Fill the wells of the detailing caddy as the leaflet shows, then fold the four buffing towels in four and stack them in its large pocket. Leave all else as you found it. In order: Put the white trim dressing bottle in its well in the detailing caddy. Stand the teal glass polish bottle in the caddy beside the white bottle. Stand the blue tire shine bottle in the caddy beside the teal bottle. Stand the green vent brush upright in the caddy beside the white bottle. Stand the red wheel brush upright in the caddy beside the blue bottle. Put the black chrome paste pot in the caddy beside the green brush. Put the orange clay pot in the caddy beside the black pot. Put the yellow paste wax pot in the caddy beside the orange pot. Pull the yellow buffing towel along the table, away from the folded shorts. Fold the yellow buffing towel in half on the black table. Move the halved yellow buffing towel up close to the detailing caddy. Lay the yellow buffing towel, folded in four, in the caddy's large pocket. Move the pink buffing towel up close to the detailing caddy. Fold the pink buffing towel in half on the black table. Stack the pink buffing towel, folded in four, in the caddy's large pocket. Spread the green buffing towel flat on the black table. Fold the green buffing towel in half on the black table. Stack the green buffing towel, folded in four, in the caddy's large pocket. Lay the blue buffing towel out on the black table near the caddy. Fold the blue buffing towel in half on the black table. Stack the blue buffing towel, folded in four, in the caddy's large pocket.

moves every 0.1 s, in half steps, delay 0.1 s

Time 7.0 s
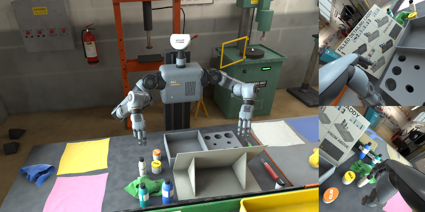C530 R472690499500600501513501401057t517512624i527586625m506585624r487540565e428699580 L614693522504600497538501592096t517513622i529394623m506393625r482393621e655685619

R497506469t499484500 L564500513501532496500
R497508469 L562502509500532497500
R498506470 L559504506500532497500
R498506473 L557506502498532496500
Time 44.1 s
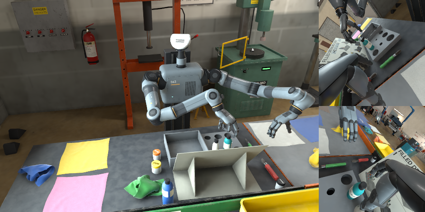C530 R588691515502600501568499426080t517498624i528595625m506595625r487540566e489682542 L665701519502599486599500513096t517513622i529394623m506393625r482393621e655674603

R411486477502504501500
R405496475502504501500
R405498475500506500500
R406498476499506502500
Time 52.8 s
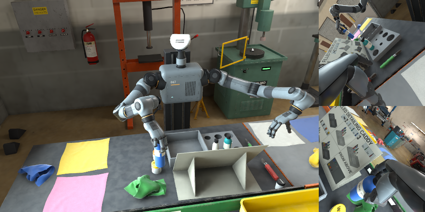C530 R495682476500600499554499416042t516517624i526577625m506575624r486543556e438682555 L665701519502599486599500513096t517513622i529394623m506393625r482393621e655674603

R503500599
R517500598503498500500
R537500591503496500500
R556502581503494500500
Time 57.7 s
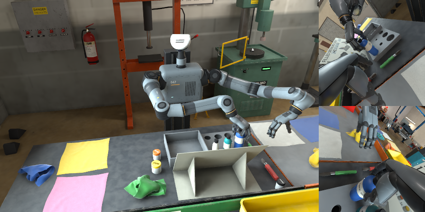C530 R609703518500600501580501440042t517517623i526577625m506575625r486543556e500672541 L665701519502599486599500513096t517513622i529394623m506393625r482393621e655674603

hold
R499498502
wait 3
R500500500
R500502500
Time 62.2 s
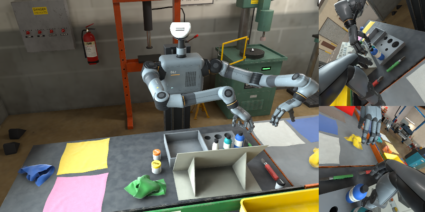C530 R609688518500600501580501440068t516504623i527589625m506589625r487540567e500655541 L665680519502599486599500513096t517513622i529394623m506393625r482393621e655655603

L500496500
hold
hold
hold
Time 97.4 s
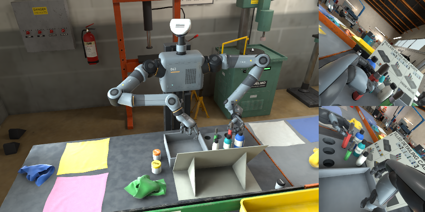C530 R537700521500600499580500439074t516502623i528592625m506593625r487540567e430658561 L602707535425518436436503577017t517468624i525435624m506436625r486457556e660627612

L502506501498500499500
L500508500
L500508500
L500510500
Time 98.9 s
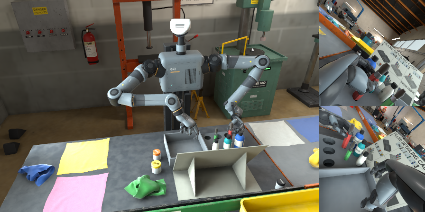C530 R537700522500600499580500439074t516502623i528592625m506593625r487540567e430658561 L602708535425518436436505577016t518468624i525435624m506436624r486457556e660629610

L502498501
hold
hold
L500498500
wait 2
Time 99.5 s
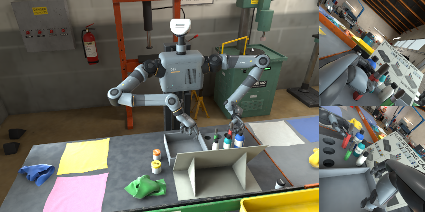C530 R537700522500600499580500439074t516502623i528592625m506593625r487540567e430658561 L603708536425518436436504577016t517468624i525435624m506436624r486457556e660628611

hold
L498500499
L500500497
L500500497
L498502499
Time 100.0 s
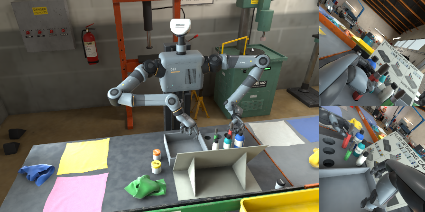C530 R537700521500600499580500439074t516502623i528592625m506593625r487540567e430658561 L603708535425518436436504577016t517468624i525435624m506436624r486457556e660628611

L500504500
L500506500
L500506500
L500508500
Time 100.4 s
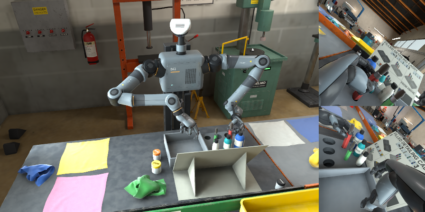C530 R537700522500600499580500439074t516502623i528592625m506593625r487540567e430658561 L602708535425518436436505577016t517468624i525435624m506436624r486457556e660628611

Lt500480493
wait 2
L502504501
L502502501
hold
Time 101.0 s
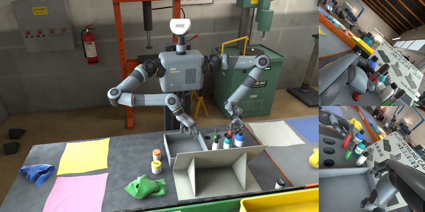C530 R537700522500600499580500439074t516502623i528592625m506593625r487540567e430658561 L602708535425518436436505577016t517468624i525435624m506436624r486457556e660628611

hold
L499504502
hold
L502504501
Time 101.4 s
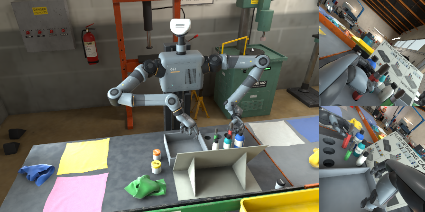C530 R537700522500600499580500439074t516502623i528592625m506593625r487540567e430658561 L602708535425518436436505577016t516468624i525435624m506436624r486457556e660628611

hold
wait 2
L499504502
hold
L500504500
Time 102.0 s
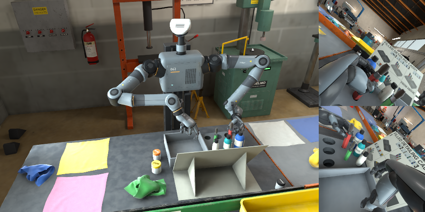C530 R537700522500600499580500439074t516502623i528592625m506593625r487540567e430658561 L602708535425518436436505577016t516468624i525435624m506436624r486457556e660628611

hold
hold
L501506498
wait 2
L502502501
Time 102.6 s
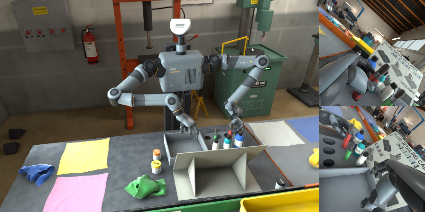C530 R537700522500600499580500439074t516502623i528592625m506593625r487540567e430658561 L602708535425518436436505577016t516468624i525435624m506436624r486457556e660628611

L502498501
L500498500
hold
hold
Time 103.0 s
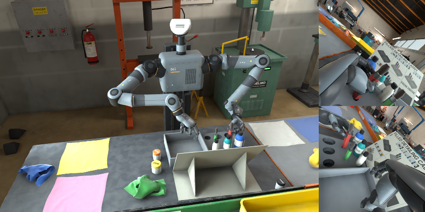C530 R537701521500600499580500439074t516502623i528592625m506593625r487540567e430658561 L602708535425518436436504577017t516468624i525435624m506436624r486457556e660628611

hold
L499498502
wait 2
Lt503480494
hold
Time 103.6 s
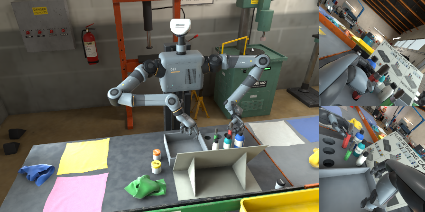C530 R537700521500600499580500439074t516502623i528592625m506593625r487540567e430658561 L602708536425518436436504577017t515468624i525435624m506435624r486457556e660628612

hold
L497500500502500501500
L497498500503500502500
L500498500
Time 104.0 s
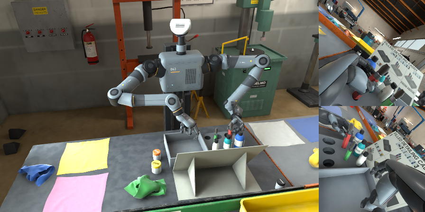C530 R537700521500600499580500439074t516502623i528592625m506593625r487540567e430658561 L602708536425518436436504577017t516469624i525435624m506436624r486457556e660628612

hold
hold
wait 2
L500502500
hold
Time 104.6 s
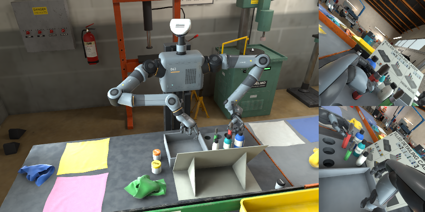C530 R537700521500600499580500439074t516502623i528592625m506593625r487540567e430658561 L602707536425518436436503577017t516469624i525435624m506436624r486457556e660627612

L500504500
L500504500
L500504500
hold
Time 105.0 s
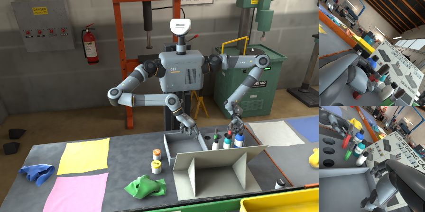C530 R537700521500600499580500439074t516502623i528592625m506593625r487540567e430658561 L602708535425518437436503577017t516469624i525435624m506436624r486457556e660628611

L500502500
L502502501
hold
hold
L500500500
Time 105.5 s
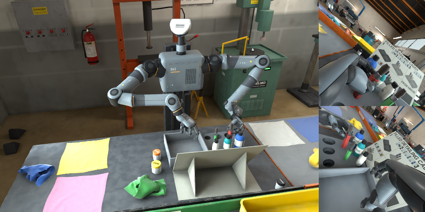C530 R537700521500600499580500439074t516502623i528592625m506593625r487540567e430658561 L602709536425518437436503577017t516469624i525435624m506436624r486457556e660628611

hold
Lt503479493i499509498
L500502500
L500504500
L500508500
L499510502
L499512502e497508485
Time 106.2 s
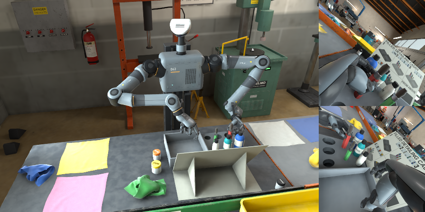C530 R537700521500600499580500439074t516502623i528592625m506593625r487540567e430658561 L602710535425518437436503577017t516469624i525435625m506436624r486457556e660629610

L500514500
L500514500
L500514500
L500512500
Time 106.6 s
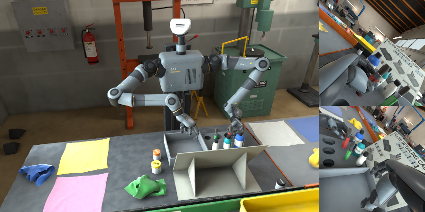C530 R537701521500600499580500439074t516502623i528592625m506593625r487540567e430658561 L602713535425518437436503577017t516469624i525435625m506436624r486457556e659631608

L500512500
L500508500
L500508503503500500500
hold
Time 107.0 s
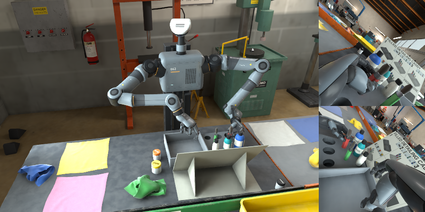C530 R537700522500600499580500439074t516502623i528592625m506593625r487540567e430658561 L602715535425518436436503577017t517468624i525435625m506436624r486457556e659633606

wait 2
Lt501489497i500505499m500506498
Lt499500500i500501500m500501500
Lt500501500i500499500m500499500
Lt500502500i500498500m500498500
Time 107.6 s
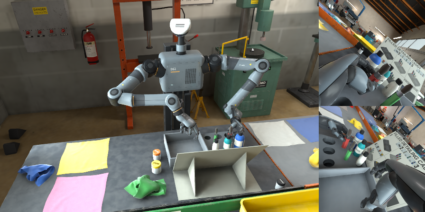C530 R537700522500600499580500439074t516502623i528592625m506593625r487540567e430658561 L602715535425518436436503577019t517470624i525434625m506435625r486457556e659633606

Lt500502500i500498500m500498500
Lt500502500i500497500m500497500
Lt500509500i501493500m500492500r500502504
Li501494500m500494500r500503506
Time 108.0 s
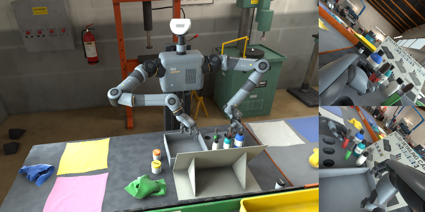C530 R537700521500600499580500439074t516502623i528592625m506593625r487540567e430658561 L602716536425519437436502577024t517472624i525432625m506432625r486457556e659633606

Li500497500r500502507
Lr500501506
Lr500500505
hold
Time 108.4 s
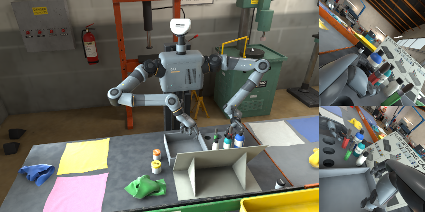C530 R537700521500600499580500439074t516502623i528592625m506593625r487540567e430658561 L602716536425519437436502577036t517480624i526427625m506427625r487460564e659633606

hold
hold
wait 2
L506496505t500504500i500495500m500496500
L514492511t500510500i501490500m500490500
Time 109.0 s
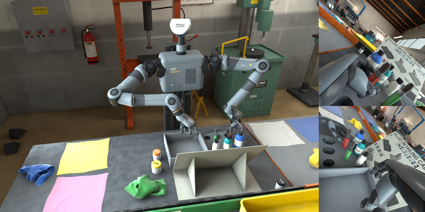C530 R537701521500600499580500439074t516502623i528592625m506593625r487540567e430658561 L602716536425519437436502577037t517480624i526427625m506426625r487460566e659633606

L528486522
L539478531t500506499
L547472535500502497500
L552468531501506496500
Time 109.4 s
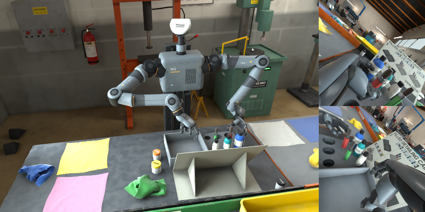C530 R537701521500600499580500439074t516502623i528592625m506593625r487540567e430658561 L609712541425519437436502577055t517489624i527418625m506417625r487460567e660628613

L559466516505516491500
L562466503507522485500
L559468493508524483500
L553470488509526482500
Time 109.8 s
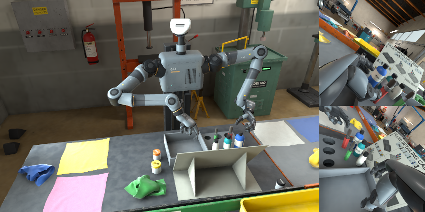C530 R537700522500600499580500439074t516502623i528592625m506593625r487540567e430658561 L622705544420528447446504584056t517489623i527417625m506417625r487460567e659618627

L550470486508526481500
L550470486508526481500
L549470483509524482500
L546472481509524479500
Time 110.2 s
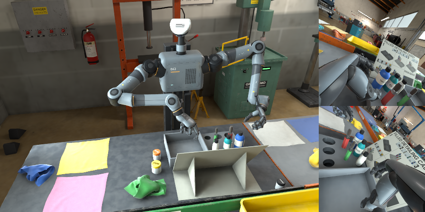C530 R537700522500600499580500439074t516502623i528592625m506593625r487540567e430658561 L633699542416543466465504593056t517489623i527417625m506417625r487460567e657612634

L541474474507524478500
L536476467507522478500
L530478463506520477500
L524480458506518474500
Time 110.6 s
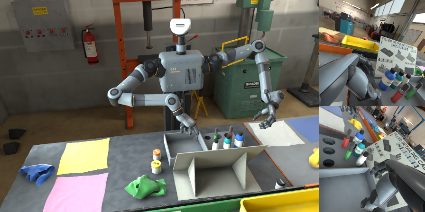C530 R537700522500600499580500439074t516502623i528592625m506593625r487540567e430658561 L642694536420558484482503598056t517489623i527417625m506417625r487460567e657612633

L518482448502516471500
L511484442501516470500
L504486437501514470500
L501488434498512470500
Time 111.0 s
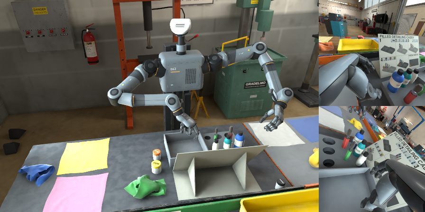C530 R537700522500600499580500439074t516502623i528592625m506593625r487540567e430658561 L645691525433574495495503600056t517489623i527417625m506417625r487460567e658614627

L500490433498510470500
L500490433499510469500e498504448
L501492432498510468500
L498490432497512469500
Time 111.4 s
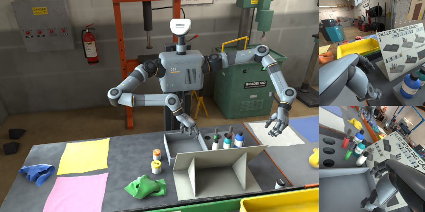C530 R537701522500600499580500439074t516502623i528592625m506593625r487540567e430658561 L646689510452588499504504600056t517489623i527417625m506417625r487460567e659616617

L498492435499512469500
L500492433499510469500
L498492429499510469500
L496494425498510470500
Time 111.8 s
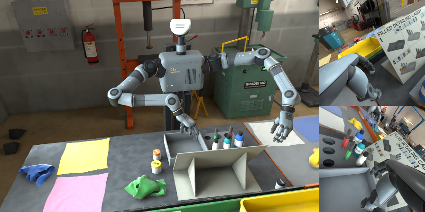C530 R537700521500600499580500439074t516502623i528592625m506593625r487540567e430658561 L647688495473596501514502599056t517489623i527417625m506417625r487460567e657616603

L495498417497508472500
L491502408497506475500
L488506403499502482500
L487510405499498489500
